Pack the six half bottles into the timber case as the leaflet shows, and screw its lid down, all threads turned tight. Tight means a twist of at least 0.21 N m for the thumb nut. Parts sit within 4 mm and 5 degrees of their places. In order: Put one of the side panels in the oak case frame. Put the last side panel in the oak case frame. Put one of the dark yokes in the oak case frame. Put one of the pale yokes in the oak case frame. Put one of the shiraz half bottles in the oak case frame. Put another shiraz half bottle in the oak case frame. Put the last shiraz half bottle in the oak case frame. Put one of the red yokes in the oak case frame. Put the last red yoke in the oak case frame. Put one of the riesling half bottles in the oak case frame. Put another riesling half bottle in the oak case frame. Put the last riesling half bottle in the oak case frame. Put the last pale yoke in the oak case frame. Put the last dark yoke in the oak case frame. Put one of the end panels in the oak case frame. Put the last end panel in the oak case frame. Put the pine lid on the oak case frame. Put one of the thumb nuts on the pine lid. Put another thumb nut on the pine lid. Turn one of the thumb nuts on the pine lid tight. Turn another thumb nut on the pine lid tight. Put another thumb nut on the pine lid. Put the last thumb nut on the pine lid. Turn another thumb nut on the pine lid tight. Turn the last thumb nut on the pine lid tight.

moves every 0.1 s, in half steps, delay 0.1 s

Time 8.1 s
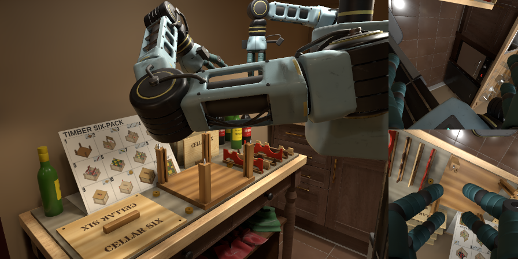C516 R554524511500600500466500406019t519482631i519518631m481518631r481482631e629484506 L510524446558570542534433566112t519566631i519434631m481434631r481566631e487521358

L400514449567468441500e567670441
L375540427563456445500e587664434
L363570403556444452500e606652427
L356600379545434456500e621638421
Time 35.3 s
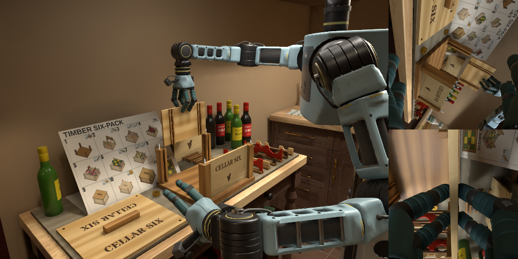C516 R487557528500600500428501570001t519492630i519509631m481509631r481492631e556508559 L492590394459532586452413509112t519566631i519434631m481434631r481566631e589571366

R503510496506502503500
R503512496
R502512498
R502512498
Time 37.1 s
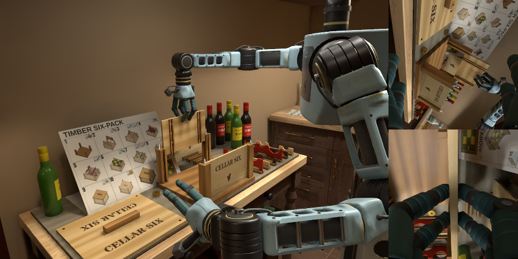C516 R487570527499600502429498570001t519492630i519509631m481509631r481492631e556514559 L492590393459532586452413509112t519566631i519434631m481434631r481566631e589571366

R502602500
R504600501e497538491
R504596501e496534489
R504580501
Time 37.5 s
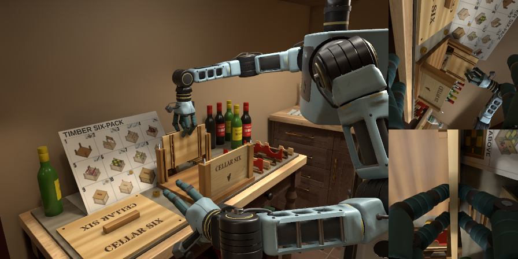C516 R486584527499600502429498570001t519492630i519509631m481509631r481492631e556519558 L492590393459532586452413509112t519566631i519434631m481434631r481566631e589571366

R504562501
R502538500
hold
hold
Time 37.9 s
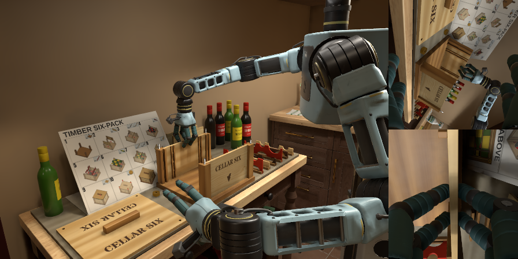C516 R487593527499600502429498570001t519492630i519509631m481509631r481492631e556523557 L492590394459532586452413509112t519566631i519434631m481434631r481566631e589571366

hold
Rt500517492i500469480m500470481r500528481
R502498500t500506498i500489495m500489495r500511495
Rt500499500i500501500m500501500r500499500
R502494500t500497500i500503500m500503500r500497500
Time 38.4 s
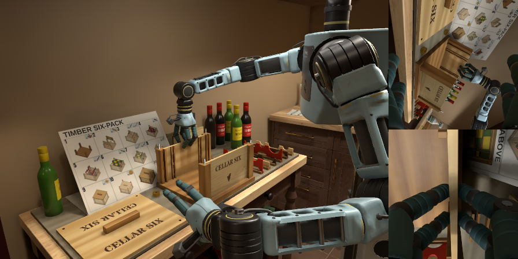C516 R487594527499600502429498570003t519491631i519510631m481510631r481491631e556523557 L492590393459532586452413509112t519566631i519434631m481434631r481566631e589571366

R502476500t500495500i500504500m500505500r500495500
R506454503500498500500t500493500i500506500m500506500r500493500
R525436506500488502500t500495500
R555434514500472502500m500502500r500497500
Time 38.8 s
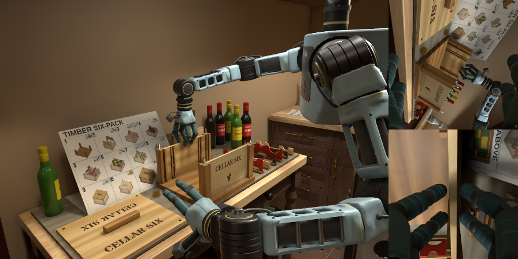C516 R487590527499600502428498570014t519484631i519515631m481516631r481485631e556522557 L492590393459532586452413509112t519566631i519434631m481434631r481566631e589571366

R595452528498452502500
R629476542498434500500
R654502553500420500500e629482582
R663518559500410498500
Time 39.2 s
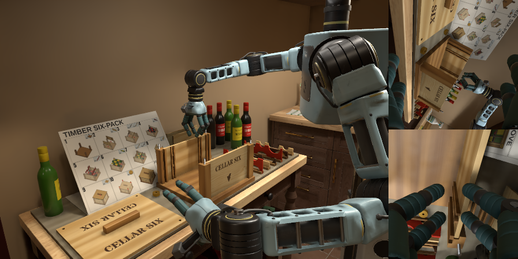C516 R500583531497600501414497550018t519483631i519517632m481517631r481483631e566519567 L492590393459532586452413509112t519566631i519434631m481434631r481566631e589571366

R665530563501406496500
R662540565501406496500
R657548570503406494500
R655552574503408494500
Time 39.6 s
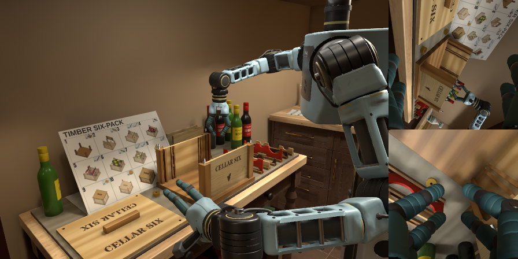C516 R524587541497600500400497504018t519483631i519517632m481517631r481483631e588517577 L492590394459532586452413509112t519566631i519434631m481434631r481566631e589571366

R652556577503412494500
R650560579501416496500
R646562578501424496500
R640562578501430496500
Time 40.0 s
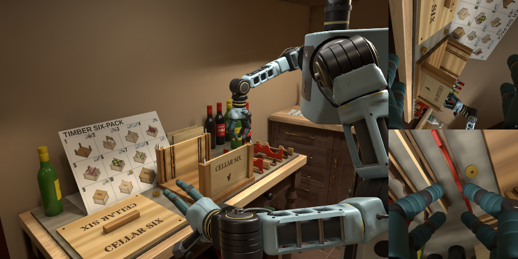C516 R550597555498600500411499454018t519483631i519517632m481517631r481483631e617513579 L492590394459532586452413509112t519566631i519434631m481434631r481566631e588571366

R621564569500440498500
R599564555500452498500
R565564536500468498500
R536560519
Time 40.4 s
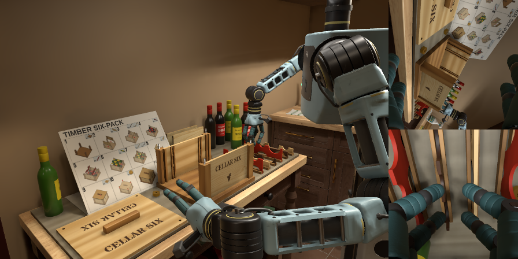C516 R565606564499600500426499432018t519483631i519517632m481517631r481483631e628510576 L492590394459532586452413509112t519566631i519434631m481434631r481566631e588571366

R515542508
hold
R502508500
R502502498
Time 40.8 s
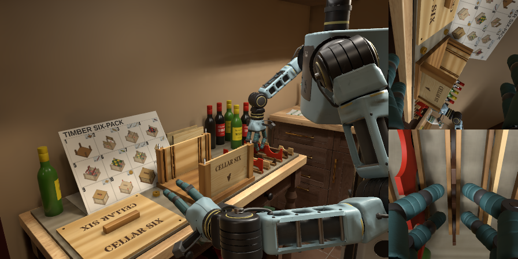C516 R568613566500600500430500429018t519483631i519517632m481517631r481483631e627510576 L492590394459532586452413510112t519566631i519434631m481434631r481566631e588571366

hold
hold
R500520498
R500540498
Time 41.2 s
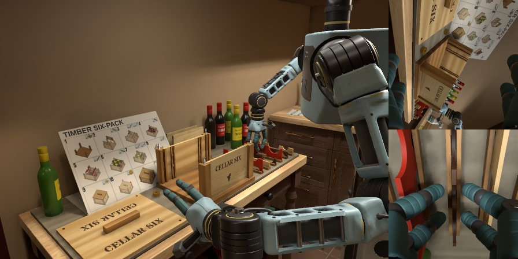C516 R568613566500600500430500429018t519483631i519517632m481517631r481483631e627510576 L492590394459532586452413509112t519566631i519434631m481434631r481566631e588571366

R500552498
R500552498
R500536498
hold
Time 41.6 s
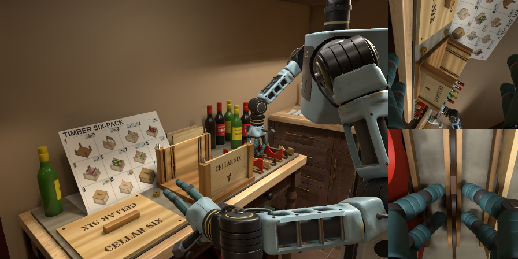C516 R568621566500600500430500429018t519483631i519517632m481517631r481483631e623513577 L492590394459532586452413509112t519566631i519434631m481434631r481566631e588571366

R502508498
hold
hold
hold
Rt500504501i500494500m500495500r500505500
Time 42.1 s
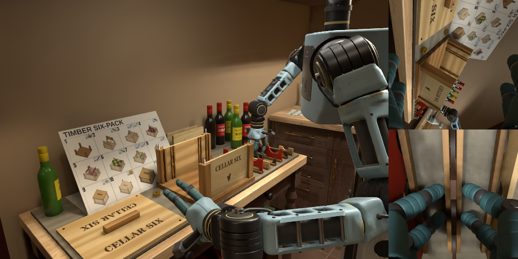C516 R568623566500600500430500429018t519483631i519517632m481517631r481483631e621514578 L492590394459532586452413509112t519566631i519434631m481434631r481566631e588571366

hold
Rt500505500i500494499m500495500r500505500
Rt500506500i500494500m500495500r500506500
Rt500506500i500494500m500495500r500505500
